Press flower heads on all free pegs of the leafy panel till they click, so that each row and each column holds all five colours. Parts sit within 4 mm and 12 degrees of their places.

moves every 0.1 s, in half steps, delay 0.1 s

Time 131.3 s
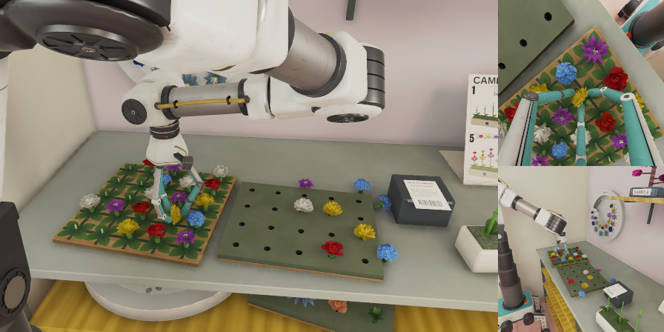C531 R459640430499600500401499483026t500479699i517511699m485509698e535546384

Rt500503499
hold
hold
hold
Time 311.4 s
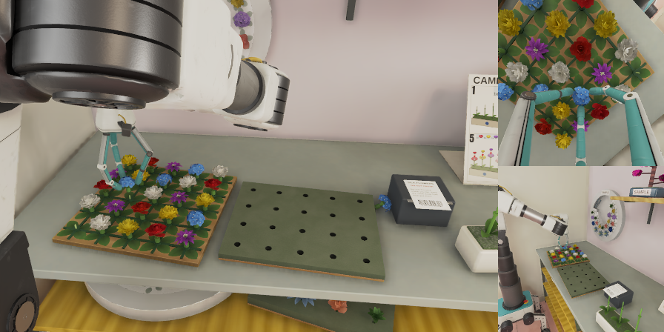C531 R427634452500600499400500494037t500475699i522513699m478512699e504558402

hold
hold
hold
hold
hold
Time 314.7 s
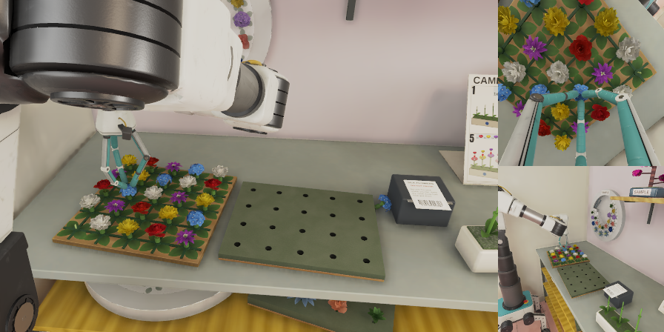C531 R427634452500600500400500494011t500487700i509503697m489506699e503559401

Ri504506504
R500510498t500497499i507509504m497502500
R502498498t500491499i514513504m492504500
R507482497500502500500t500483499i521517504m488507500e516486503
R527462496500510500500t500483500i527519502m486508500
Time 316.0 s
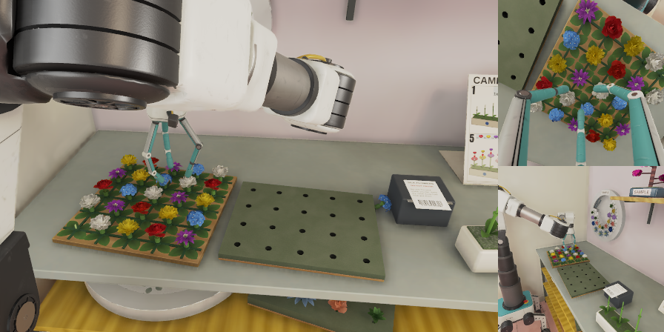C531 R460626451500600500402500519057t500465700i531518700m470517699e529554390

R631498495498524498500
R630498497498526498500e568474442
R632498497500526498500e564472443
R632496495500526500500e560472441
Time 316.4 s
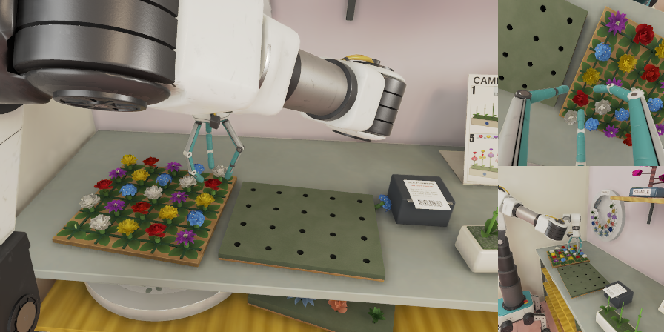C531 R487626451500600500407500536057t500465700i531518700m470517699e545549377

R632496495500526500500e552474443
R632498495500526500500e547472447
R632498497500524500500e540476452
R632498495500524498500e536478455
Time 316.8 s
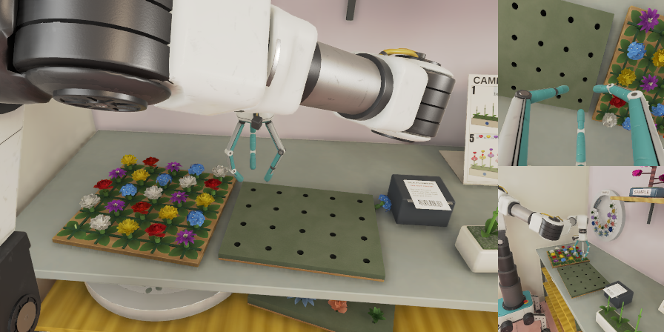C531 R508625450500600500413500549057t500465700i531518700m470517699e552545370

R632498495500526498500
R632498495500526498500
R632496497500526500500
R630496497500524500500
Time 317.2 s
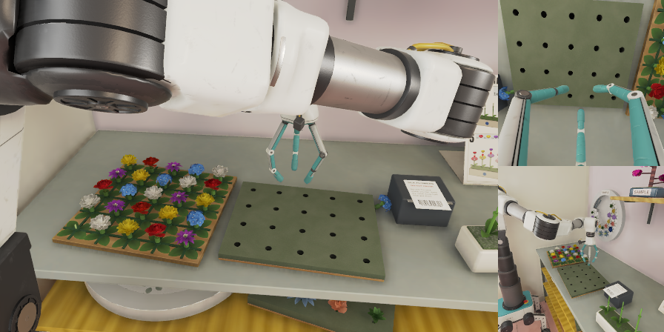C531 R533626450500600500421500562057t500465700i531518700m470517699e558542362

R632496495500524498500
R631498495500524498500
R631498495500526498500
R624500496500526498500e499492506
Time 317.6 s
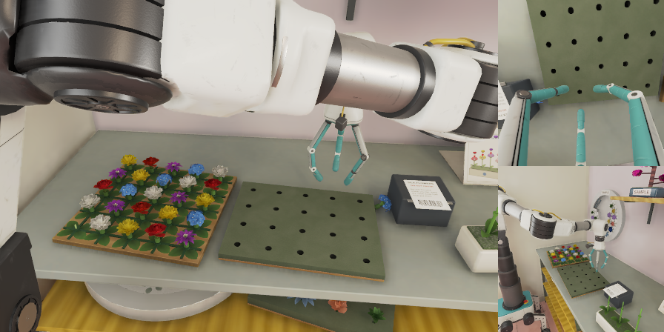C531 R557626449500600500432500573057t500465700i531518700m470517699e561539358

R610506495500526498500e495494515
R586512496500526498500
R559518497500524498500
R531516497502522498500
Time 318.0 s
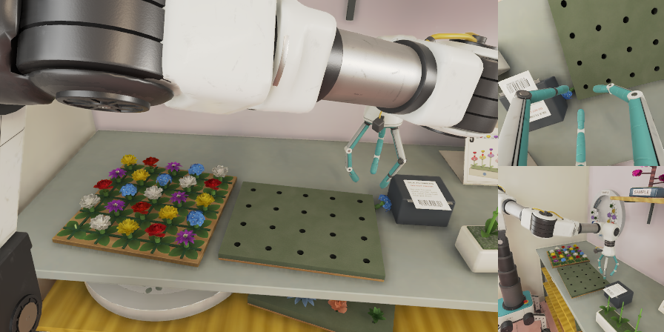C531 R577627449500600499445500583057t500465700i530518700m470517699e560538359

R512512498502518498500
hold
hold
hold
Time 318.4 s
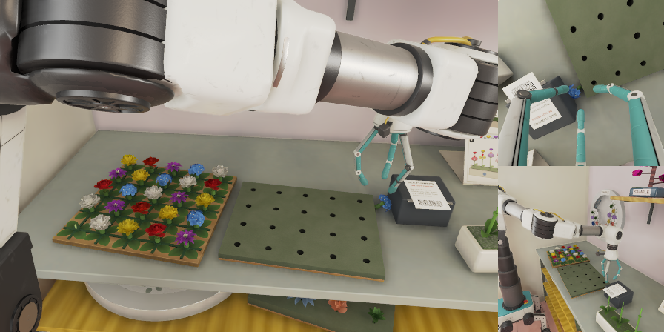C531 R582630449500600500454500589057t500465700i531518700m470517699e560539360

hold
hold
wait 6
R496510497
R498526498500502500500
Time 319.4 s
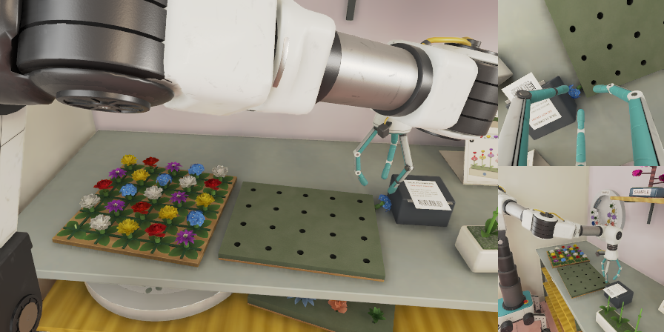C531 R582630449500600500455500589057t500465700i531518700m470517699e560539360

R498542498
R498546498
R498542498
R496534497500502500500
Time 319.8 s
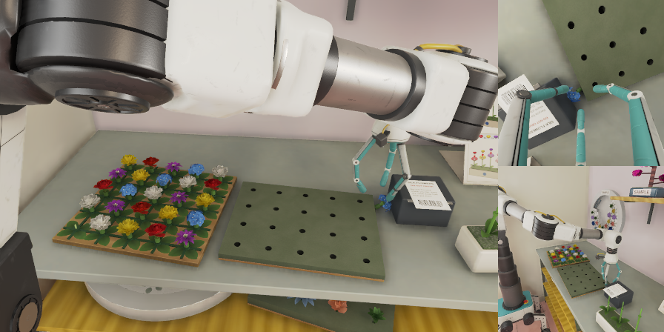C531 R582637449500600500455500590057t500465700i530518700m470517699e558542361

R498524498
R498516498
hold
hold
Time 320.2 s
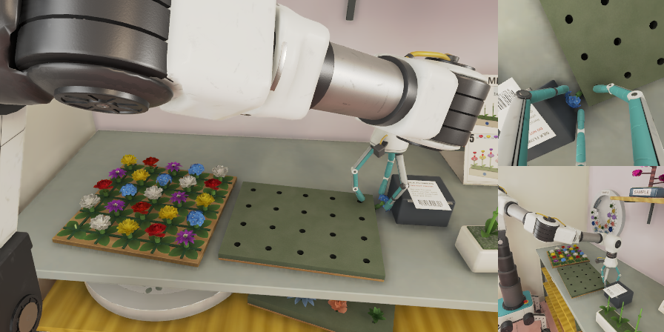C531 R582643449500600500456500590057t500465700i531518700m470517699e556545363

hold
Rt500502500i498499500m502499500
Rt500503499i496498499m503498499
Rt500502500i498499500m502499500
Rt500503500i497498500m503498500
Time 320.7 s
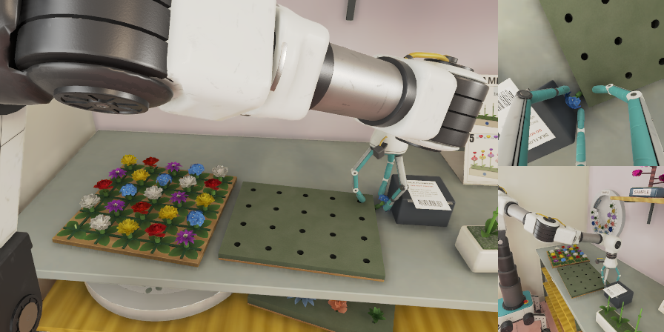C531 R582643449500600500456500590052t500467699i528516699m472516699e556545363

Ri498498500
Rt500501500i499499500m501499500
Rt500503499i497498499m503499499
Rt500502500i498499500m501500500
Rt500502500i497499500m503499500
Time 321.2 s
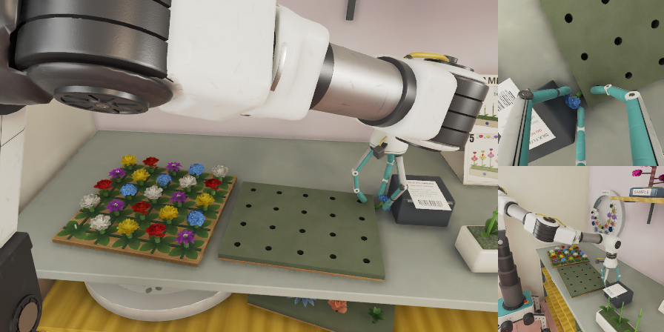C531 R582643449500600500456500590045t500471699i525514699m475514699e556545363

Rt500501500i498499500m502499500
Rt500503500i498499500m502498500
Ri498498500m502499500
hold
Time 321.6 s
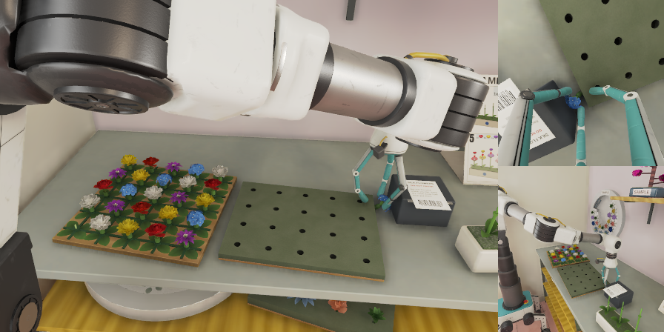C531 R582643449500600500456500590041t500473699i523513699m477514699e556545363

Rt500502500i498499500m503498500
Ri498499500
Rt500503499m503497499
hold
hold
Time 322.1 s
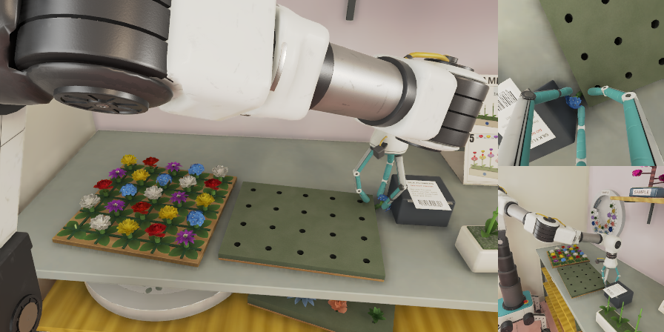C531 R582643449500600500456500590037t500474699i520511699m478514699e556545363

Ri499500500
R496494497
R496492497
R498488498
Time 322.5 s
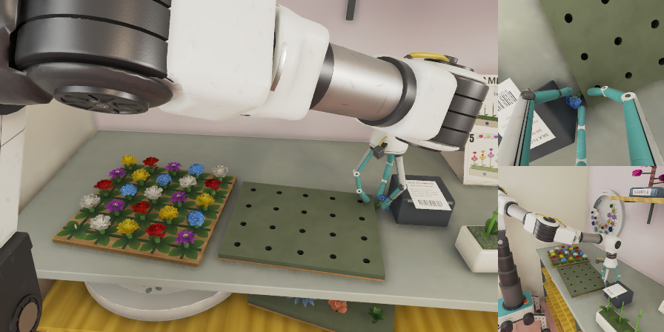C531 R582643449500600500456500590036t500474699i519511699m478514699e556545363

R498484498m502497500
R498482498
R496478497
R496474497
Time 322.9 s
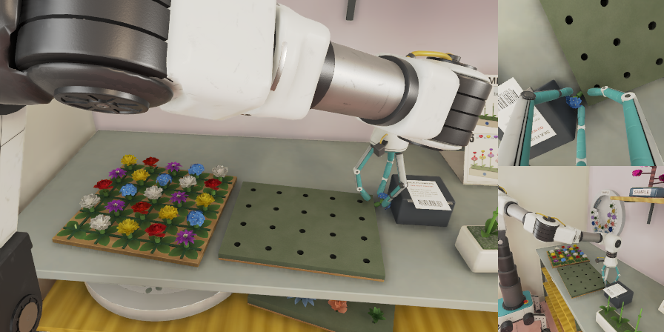C531 R582641449500600500456500590036t500474699i519511699m479513699e557544362

R496468497
R498468498
R498476498
hold
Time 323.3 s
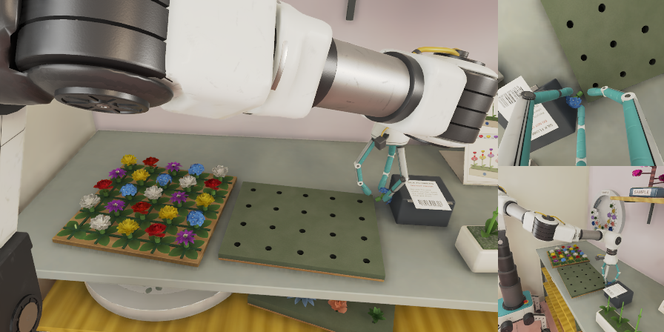C531 R582637449500600500456500590036t500474699i519511699m479513699e558542361

hold
hold
R490496496500484500500
R483496495500468500500t500503500i499499500m502497499
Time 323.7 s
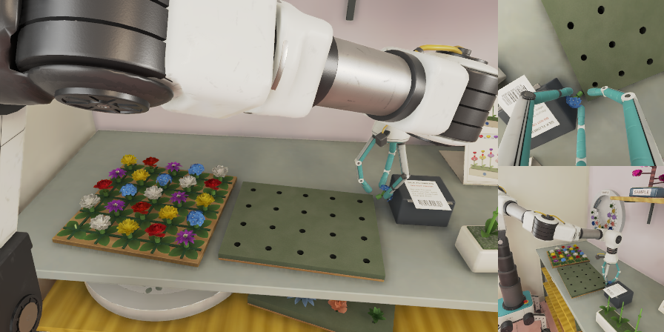C531 R582635449500600500456500590036t500474699i519511699m479513699e558542361

R471496493500456500500
R465496490500454500500
R461496490500452500500
R461496490500452500500
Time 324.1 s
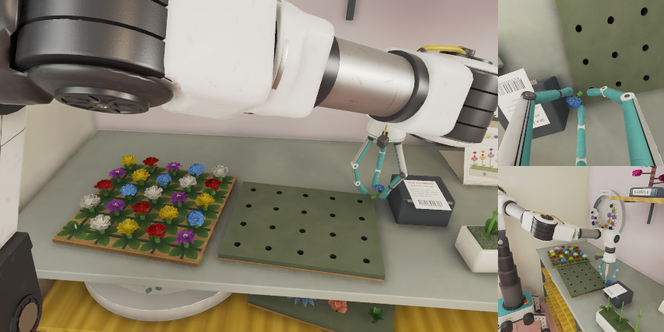C531 R578635448500600500437500578034t500475699i518510699m479513699e559542359

R459498491500454500500
R459498491500454500500e503496492
R459498489500454500500e505492493
R461496490500452500500
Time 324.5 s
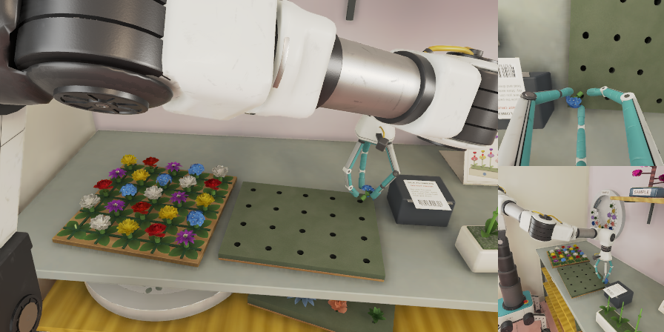C531 R571636447500600500417500556034t500475699i518510699m479513699e560541357

R461496490500452500500
R459496491500454500500
R459496491500454500500
R459496489500454500500
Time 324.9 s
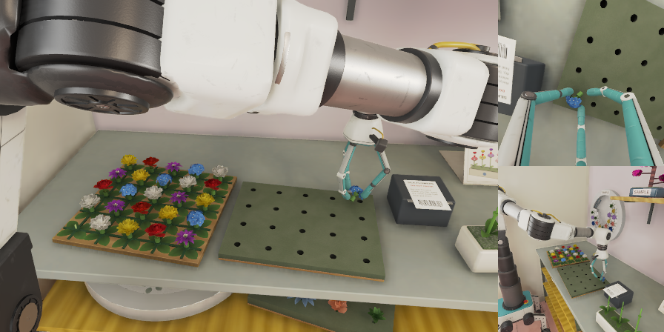C531 R564635445500600500403500526034t500475699i518510699m479513699e562540355

R461496490500454500500
R461498490500454502500
R461498492500452502500
R459498491500452500500
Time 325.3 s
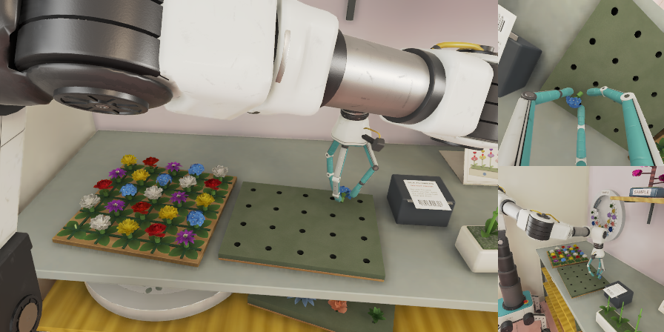C531 R558635444500600500400500501034t500475699i518510699m479513699e562540354

R459500489500452500500i499500500m504496499
R461502490500454500500
R465506490500454500500
R471508493500454500500
